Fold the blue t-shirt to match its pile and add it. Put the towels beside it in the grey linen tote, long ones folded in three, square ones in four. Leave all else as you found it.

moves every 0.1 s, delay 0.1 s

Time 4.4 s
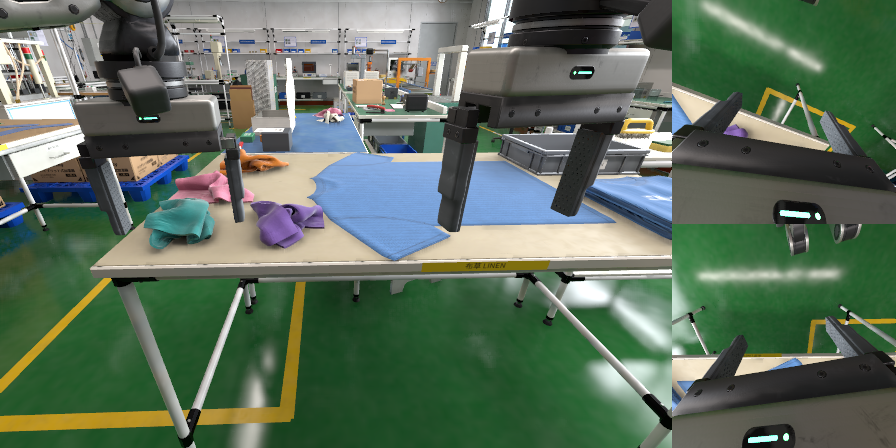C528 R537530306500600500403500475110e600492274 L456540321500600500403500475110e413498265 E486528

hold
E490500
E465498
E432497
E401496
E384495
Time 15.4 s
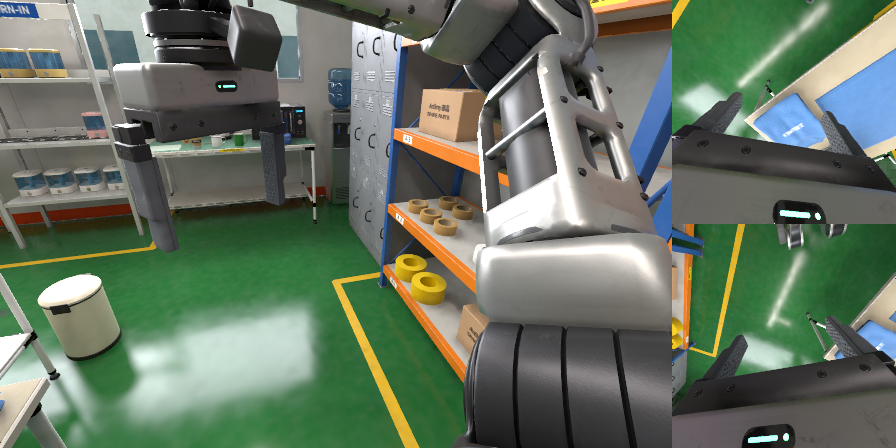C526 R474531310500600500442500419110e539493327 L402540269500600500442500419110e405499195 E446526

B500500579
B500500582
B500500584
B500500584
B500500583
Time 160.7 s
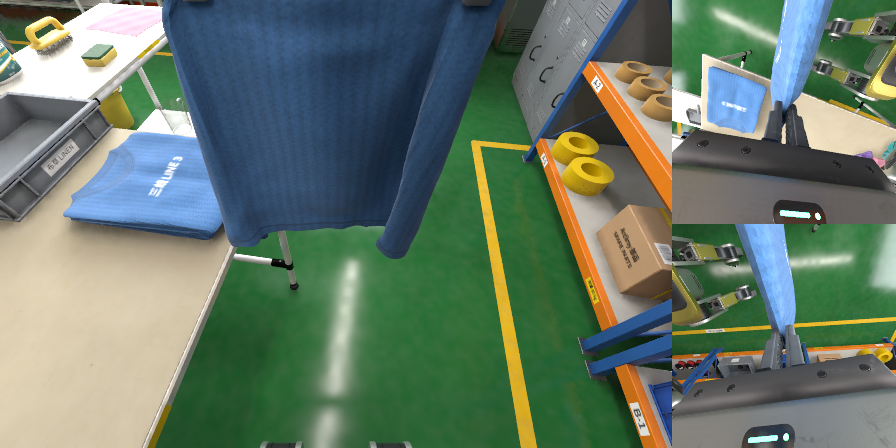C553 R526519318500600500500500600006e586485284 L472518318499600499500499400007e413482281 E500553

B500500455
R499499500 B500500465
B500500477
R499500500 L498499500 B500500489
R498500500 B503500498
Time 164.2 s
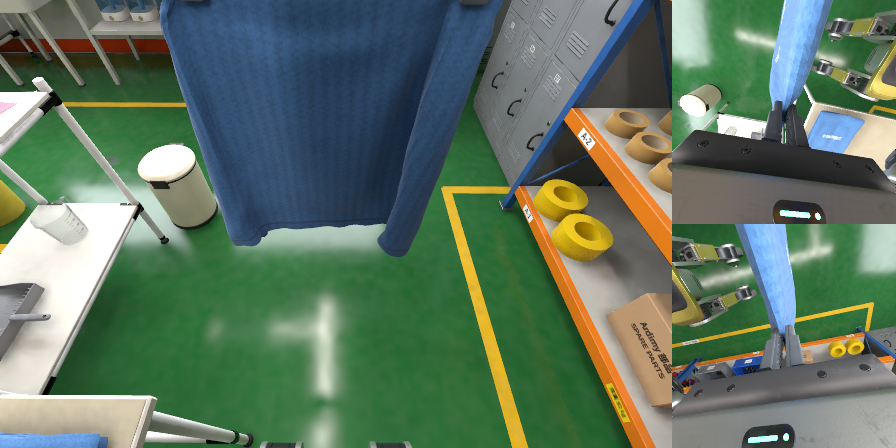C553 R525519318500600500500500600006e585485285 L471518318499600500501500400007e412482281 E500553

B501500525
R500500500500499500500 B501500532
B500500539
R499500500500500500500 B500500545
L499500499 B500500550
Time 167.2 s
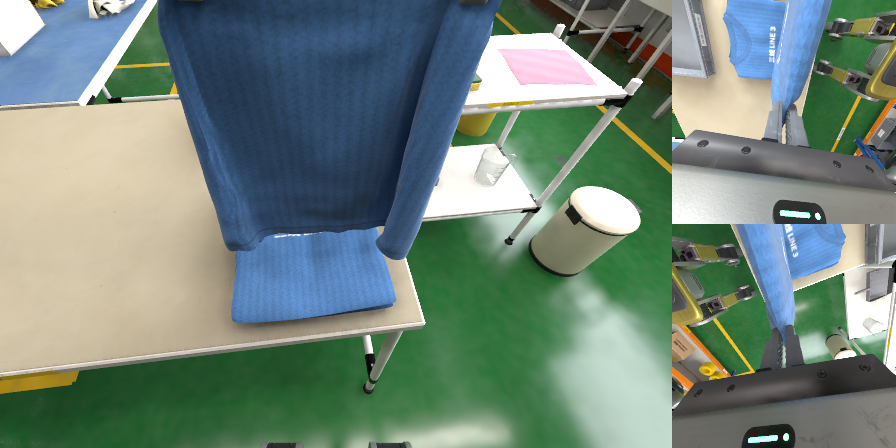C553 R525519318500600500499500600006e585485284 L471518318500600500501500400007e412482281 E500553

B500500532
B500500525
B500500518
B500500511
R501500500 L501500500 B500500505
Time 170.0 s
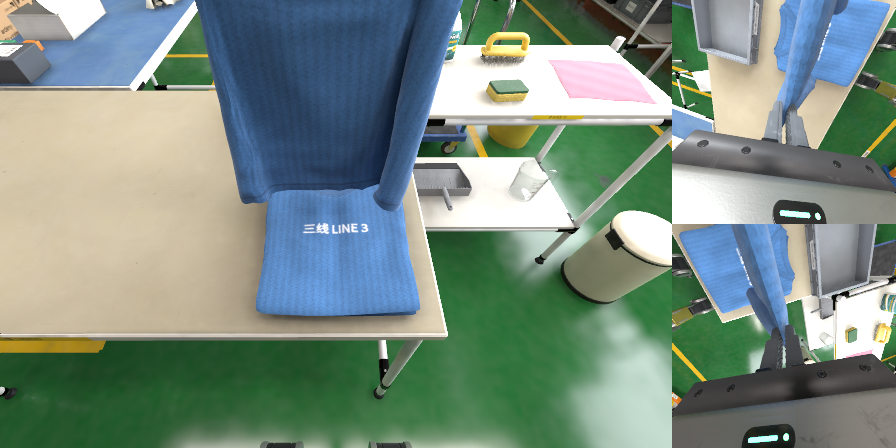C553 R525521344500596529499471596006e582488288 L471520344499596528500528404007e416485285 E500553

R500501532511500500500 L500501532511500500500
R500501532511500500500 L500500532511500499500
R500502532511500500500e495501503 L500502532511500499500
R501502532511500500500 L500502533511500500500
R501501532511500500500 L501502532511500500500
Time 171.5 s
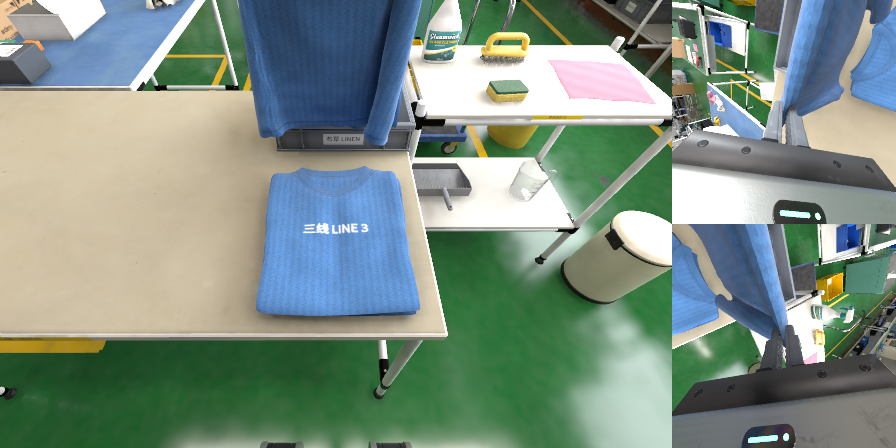C553 R525523380500577564499436577006e575493294 L471523380500577564500564423007e423491292 E500553

hold
hold
hold
L500500500
hold
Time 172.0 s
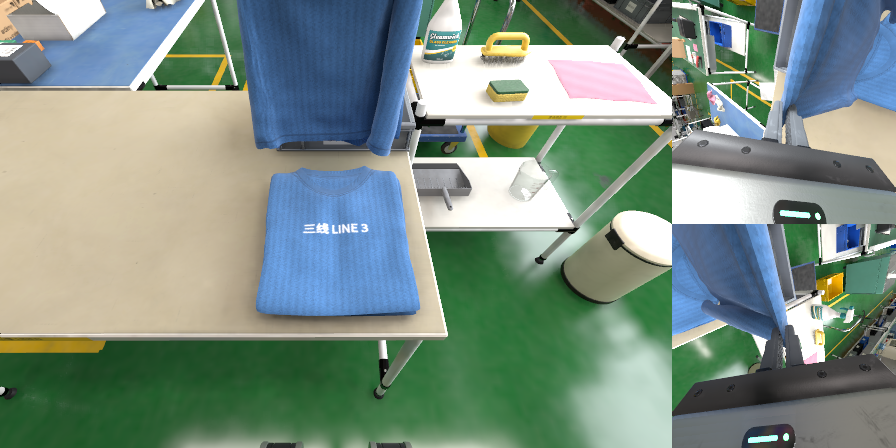C553 R525523380500577564499436577006e575493294 L471523380500577564500564423007e423491292 E500553

hold
hold
hold
hold
hold
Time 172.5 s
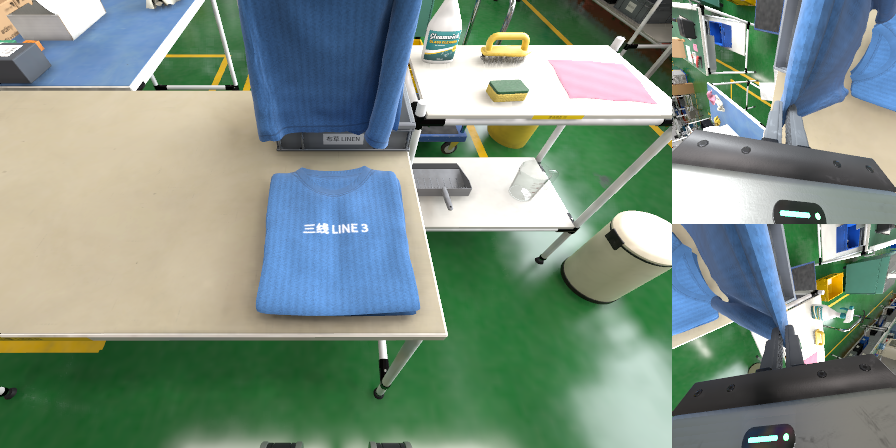C553 R525523380500577564499436577006e575493294 L471523380500577564500564423007e423491292 E500553

hold
hold
hold
hold
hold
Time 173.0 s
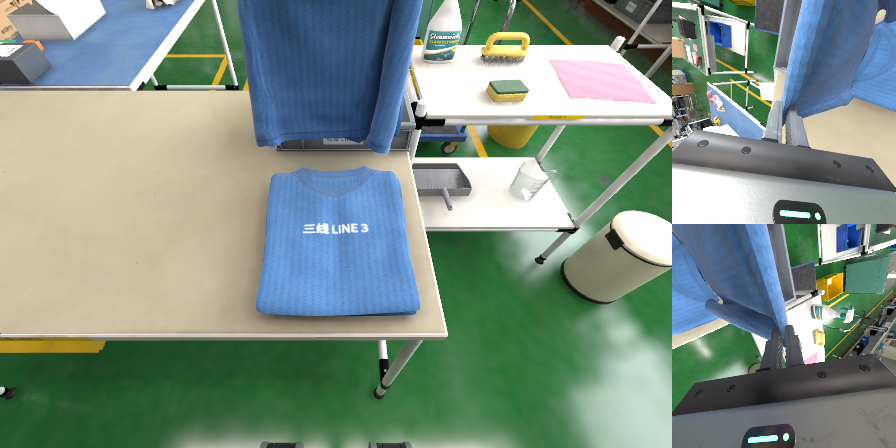C553 R525523380500577564499436577006e575493294 L471523380500577564500564423007e423491292 E500553

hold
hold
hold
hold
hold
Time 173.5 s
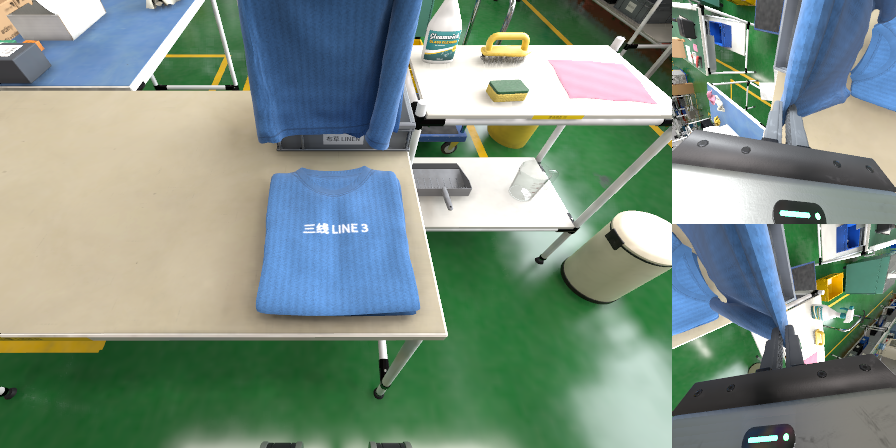C553 R525523380500577564499436577006e575493294 L471523380500577564500564423007e423491292 E500553

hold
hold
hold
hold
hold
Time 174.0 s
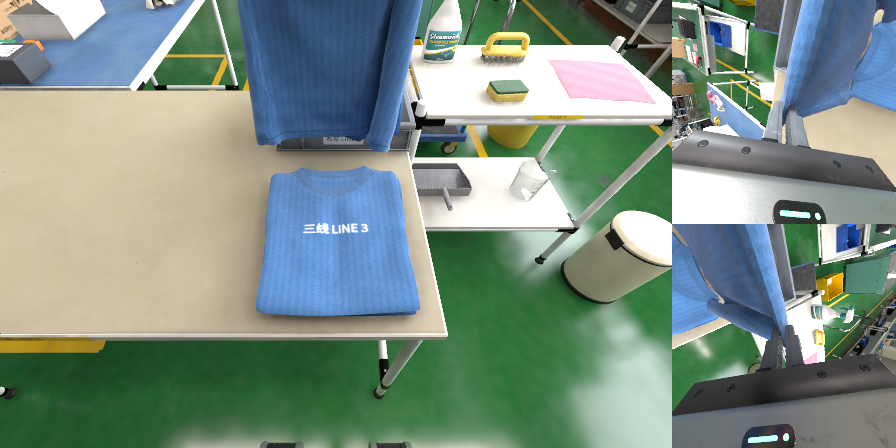C553 R525523380500577564499436577006e575493294 L471523380500577564500564423007e423491292 E500553

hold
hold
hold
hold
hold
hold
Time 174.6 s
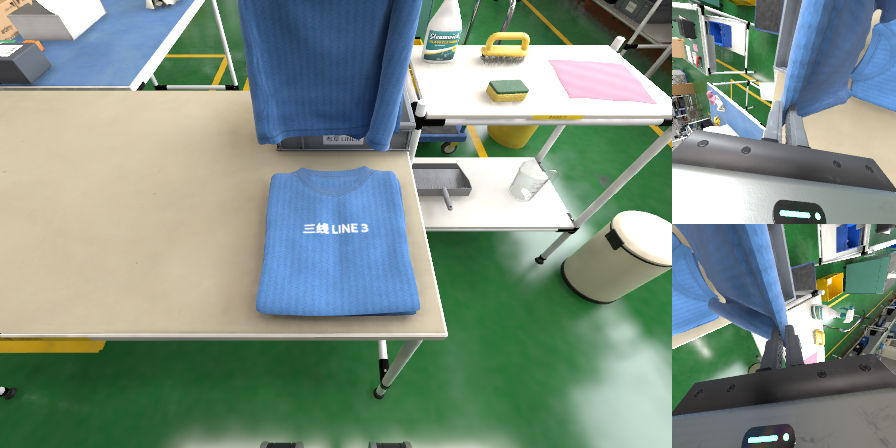C553 R525523380500577564499436577006e575493294 L471523380500577564500564423007e423491292 E500553

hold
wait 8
R501500500498494500500 L500500500499502500500
R501500500496488499500 L499500500498504500500
R501500501496485499500 L499500500497504500500
R500499500496484499500 L499499500497504500500
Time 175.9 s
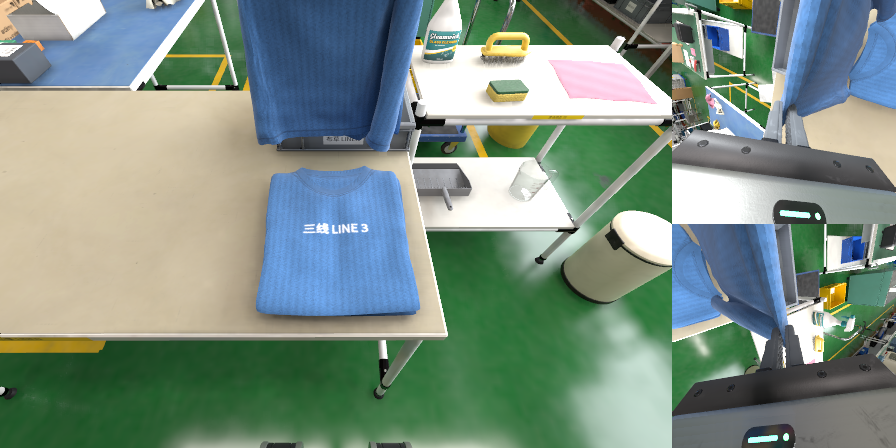C553 R525523380492579560488439578006e576495294 L471523380502579562497562421007e423492292 E500553

R501499500495485499500 L500499500497504500500
R501500500495485499500 L500500500497504500500
R500500500495485499500 L499500500497504501500
R501500500495486499500 L499500500497504500500
R501500499497491499500
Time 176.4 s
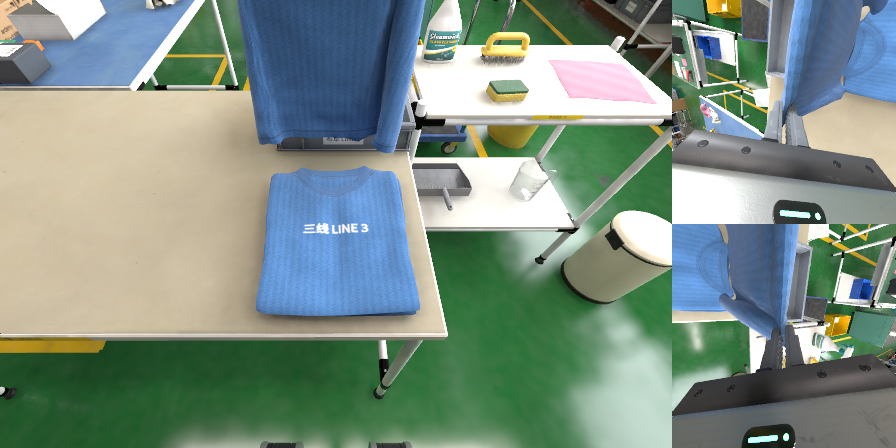C553 R526523380478585549465447577006e575498295 L471523380507582557491557418007e424493293 E500553

R500500499499496500500
hold
hold
hold
hold
hold
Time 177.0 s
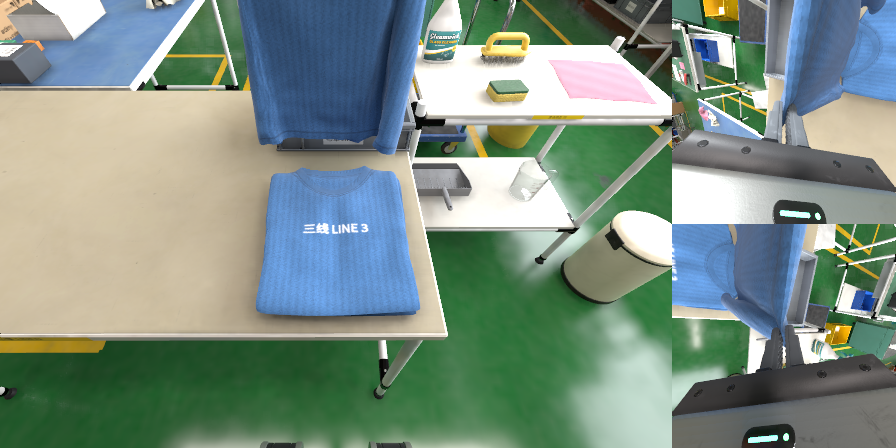C553 R526523380477585547463448577006e575498296 L471523380507582556490557418007e424493293 E500553

hold
hold
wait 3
R500504500501506500500 L500504500500498501500
R500509500502512500500 L500509500500497501500
R500512500502515500500 L500512499500496500500
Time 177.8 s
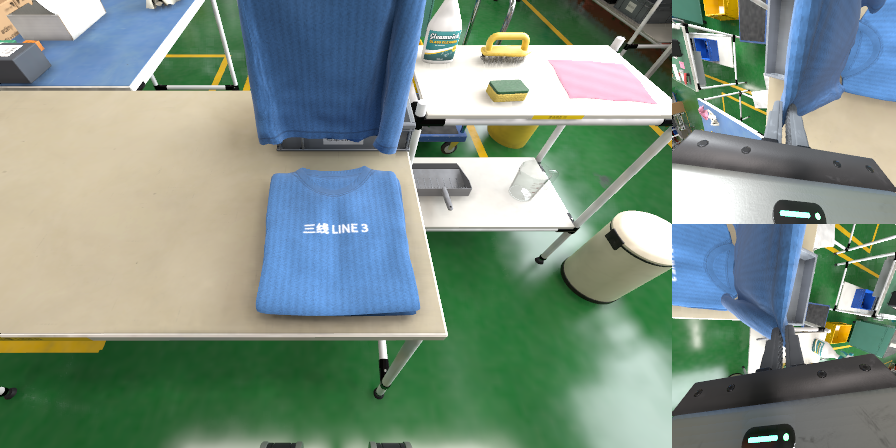C553 R526524380480585549468447578006e576498295 L471524380506583556492556418007e424493293 E500553

R500511500502515500500 L499512499500496500500
R500511499501515500500 L500511500500496500500
R500511499502515500500 L500511500500496500500
R500511500502515500500 L501512500501496500500
R500512499502514500500 L500512499501496500500
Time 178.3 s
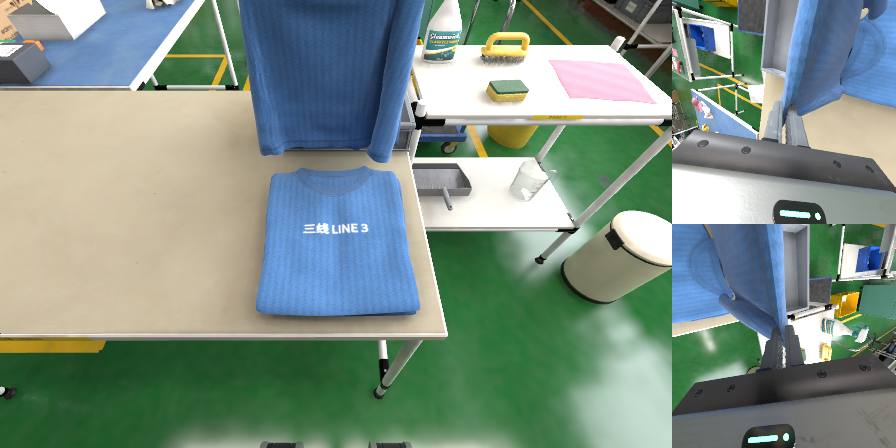C553 R526530380494583556490444582006e575498295 L471530380502583556498556417007e424495294 E500553

R500514495501509500500 L500514495
R500517491 L500516491e493500498
R500518490500501501500e509502498 L500518490
R500518489 L500517490500500500500
R500517490 L500518490
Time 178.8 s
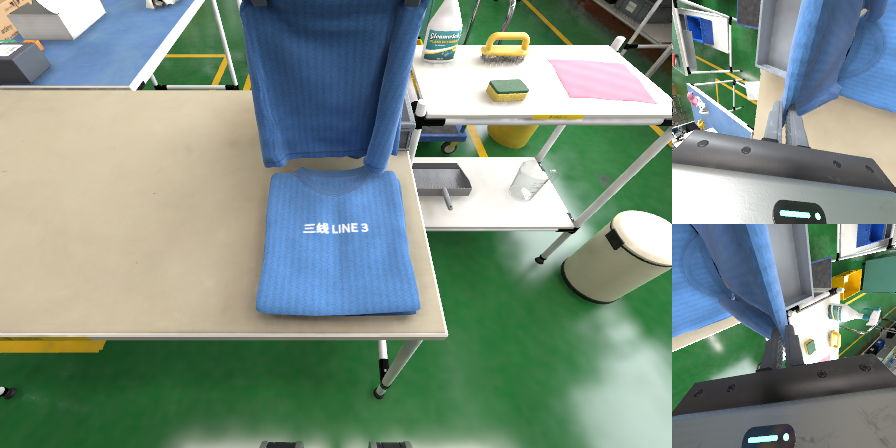C553 R526538377500582557500443582006e578498295 L471538376500582557500557418007e420496293 E500553

R500519489 L500518489
R501518487 L500518487
R500517484 L499517484
R500516483 L500516483
R500516483 L500515483
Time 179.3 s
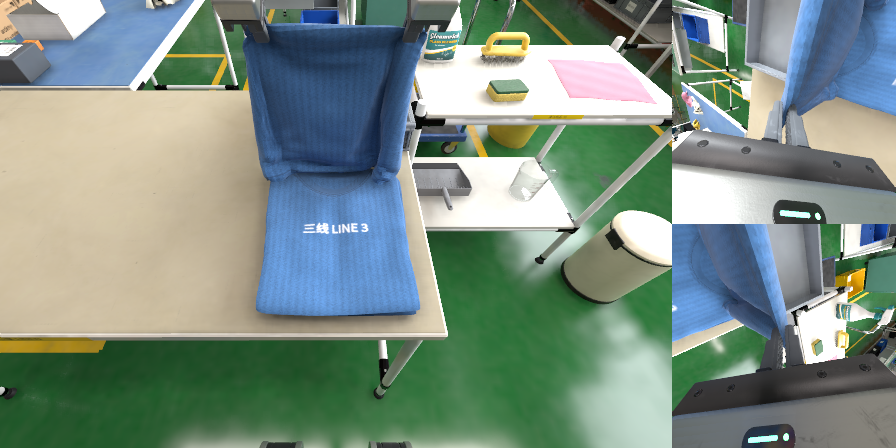C553 R526548370499582557500443582006e583501294 L471548369500582557500557418007e415497292 E500553

R501516483 L501516483
R501517483 L500516483
R501517483 L500516483
R500515484 L500515484
R500509490 L500510490
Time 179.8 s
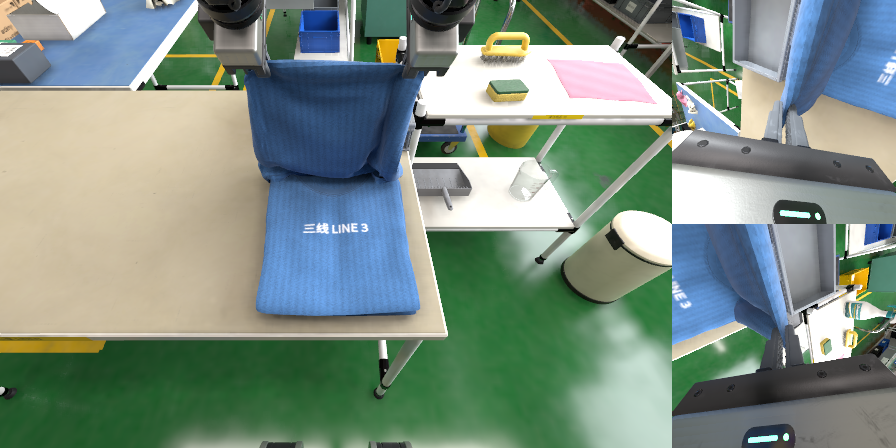C553 R526557361499582557500443582006e588503292 L471556360500582557500557418007e411499290 E500553

L500504496
hold
hold
hold
hold
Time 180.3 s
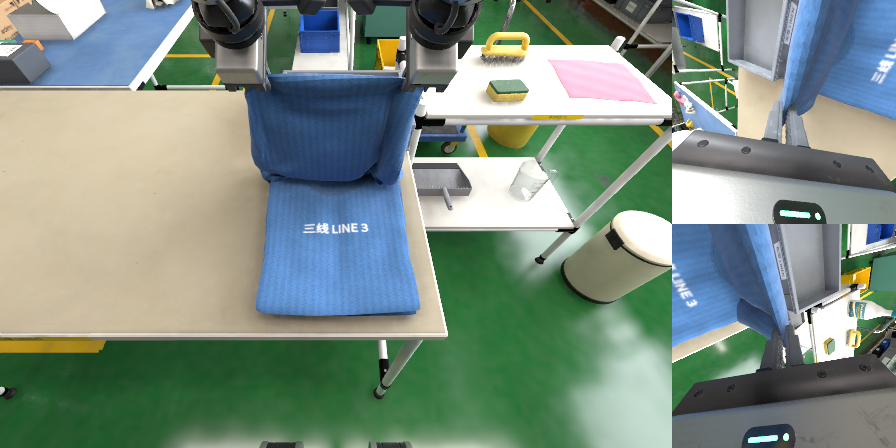C553 R526558359499582557500443582006e588503292 L471558359500582557500557418007e411499290 E500553

hold
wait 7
R500501489499500500500 L500501490499500500500
R500503479498500500500 L500503479498500500500
R500503474498500500500 L499503474498500500500e493494494
R500504474498501500500 L499503474498500500500
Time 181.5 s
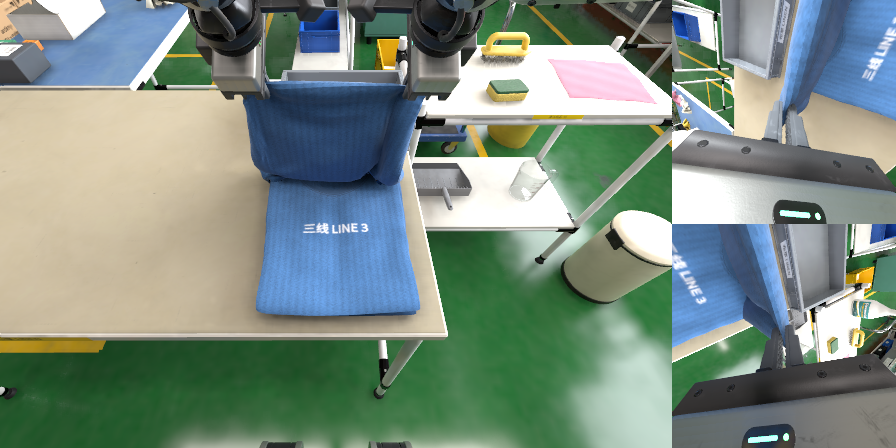C553 R526559352499583555500445583006e590503291 L471559352500584555500555416007e409498289 E500553

R501504474497501500500 L500504475498500500500
R501505475497500500500e505496495 L500505475497500500500
R500506476497500500500 L500506476
R500508476 L500507476498500500500
R501508476498500500500 L500509476497499500500
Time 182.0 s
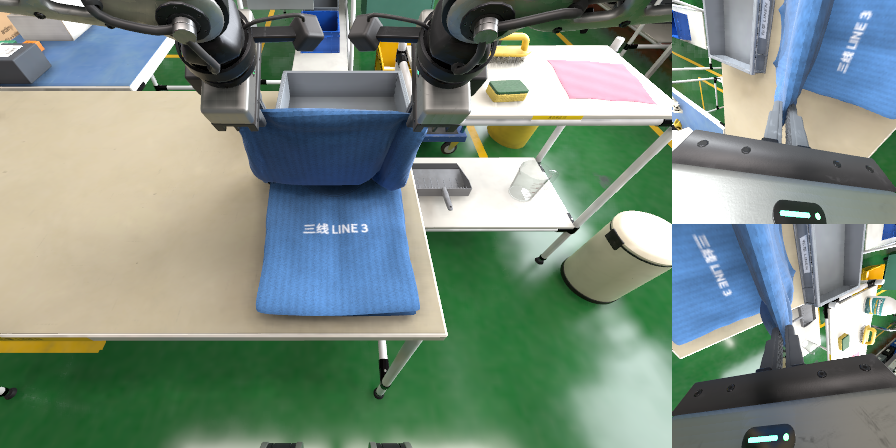C553 R526562339500586552500448586006e594502288 L471562338500586552500552414007e405498286 E500553

R501509476497500500500 L500508477
R500509477497500500500 L500509477498500500500
R500509477497500500500 L500509477497500500500
R500511480 L500512480e500501500
R500514484498500500500 L500514483498500501500e501501501
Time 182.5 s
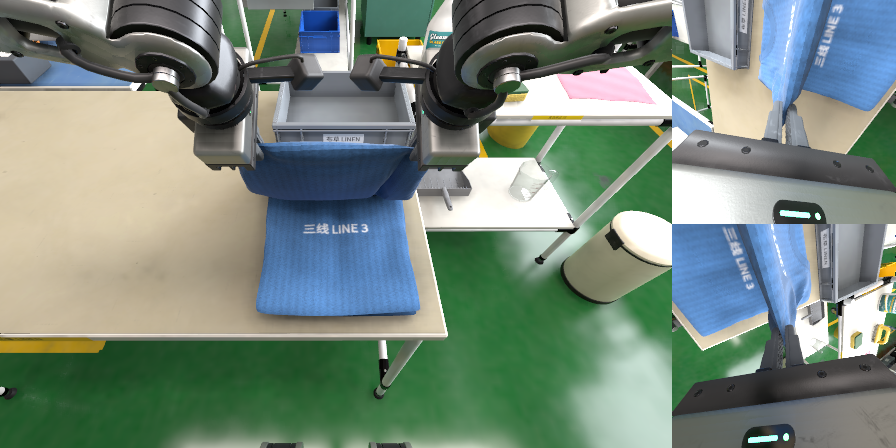C553 R526567327499588548500452588006e596503287 L471567327500588548501548412007e404498286 E500553

R500516485 L500516485498500501500e500502502
R500517485498500500500 L500516486498500500500
R500516485498500500500 L500516485498500500500
R500516485498500500500e496504503 L499516485498500500500
R500516486498501500500 L499516485498500500500
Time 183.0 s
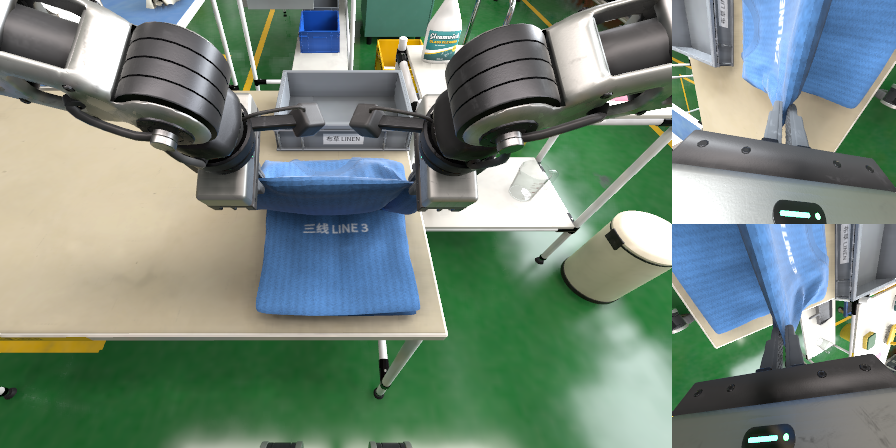C553 R526576319500589545500455589006e595506289 L471576319500589545500545411007e404501287 E500553

R500515486498500500500 L500515487498500500500
R500509491 L500510491
hold
R500500500
hold
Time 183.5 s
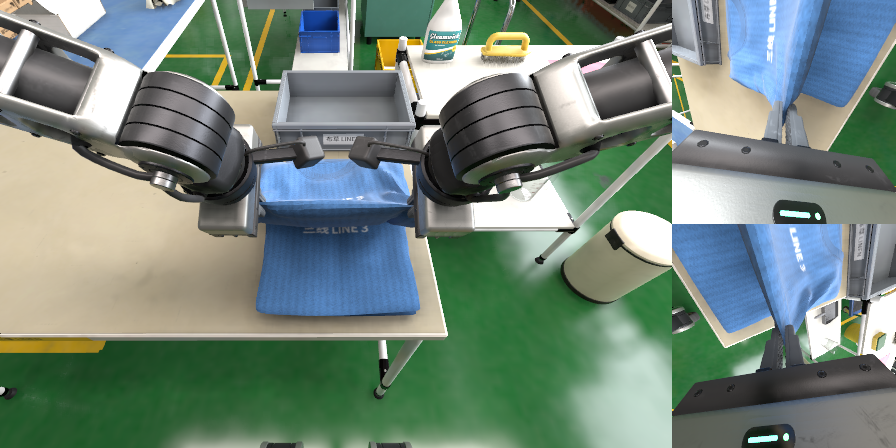C553 R526580315500590544499456590006e595508290 L471580315500590544500544410007e405503288 E500553

hold
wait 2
R504500494497501500500 L504500494497500500500
R509500488494501500500 L508500488494500500500
R511500485493500500490 L510500485493500500500
R509501485493500500500 L510501485493500500500
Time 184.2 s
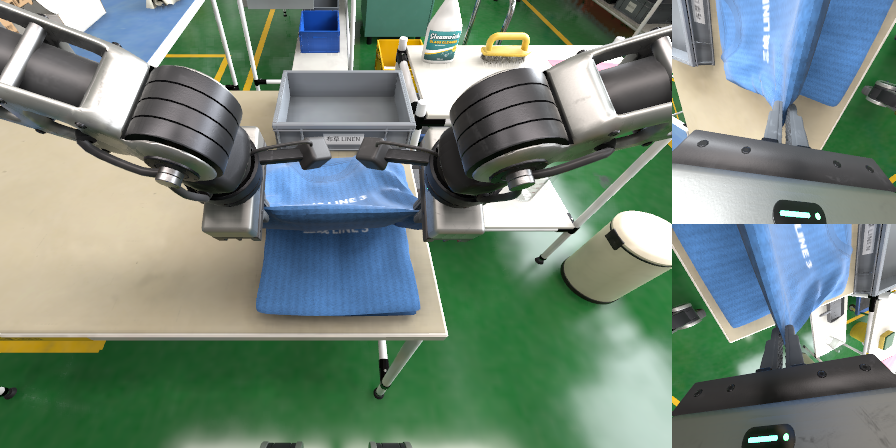C553 R529580311500593538500462593005e598508287 L474580311500593538500538407007e407503289 E500553

R505508486495500500500 L506508486495500500500
R502515487496500500500 L502516487497500500500
R501519487497500500500 L500519487497500500500
R500520487497500500500 L500520487e504507505
R500520487e496508505 L500519488498500500500
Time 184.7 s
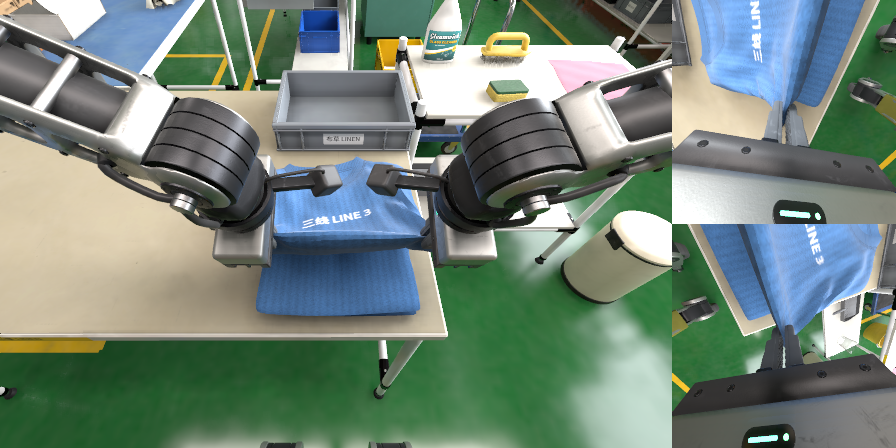C553 R530587304500595531500469595005e599512288 L476587304500595532500532405007e410506292 E500553

R500519488498500500500 L499519488497500500500
R499518489 L498519490
R498518491 L498519491
R498517493 L498517492
R498518493 L497517493
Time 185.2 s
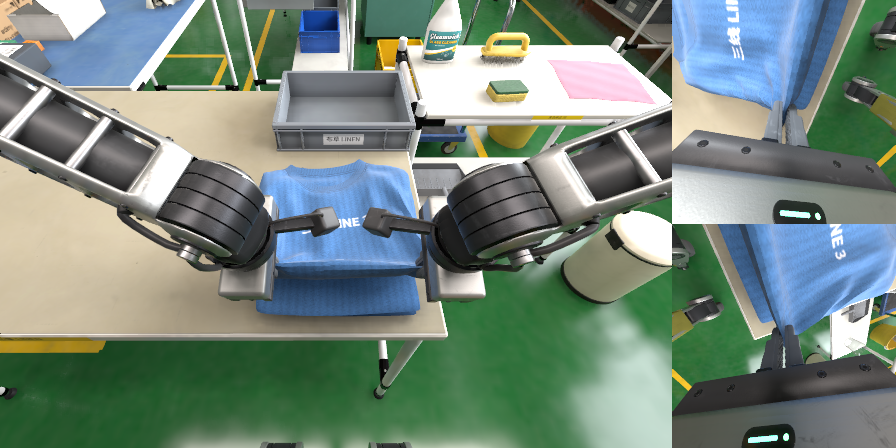C553 R530597299500595530500470595005e596518291 L475598299500596529500529404007e412513295 E500553

R497518493 L497517493
R497517493 L497517493
R497517494501500500500 L497517495501500500500
R497517495502500500500 L496517496503500500500
R497516496503500500500 L496516496504500500500
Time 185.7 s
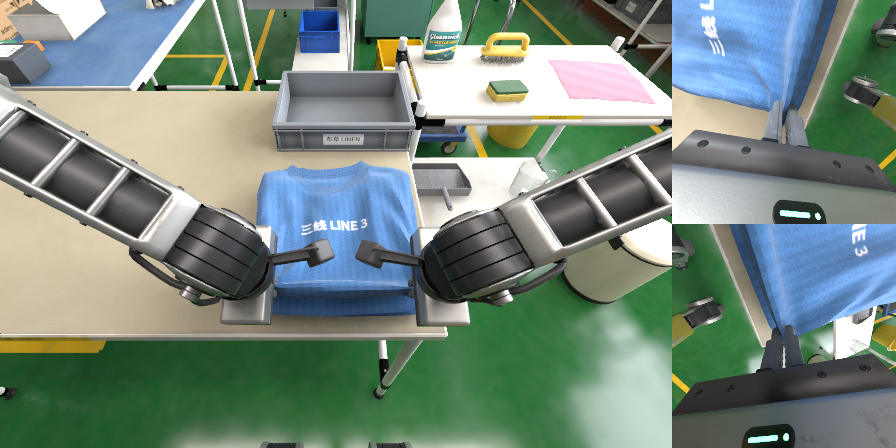C553 R528607296500595531500469595005e593526293 L473607296500595531500531405007e412520296 E500553

R498515496503500500500e491512504 L497515496503500500500
R499509498 L499510498
hold
R500501500
hold
hold
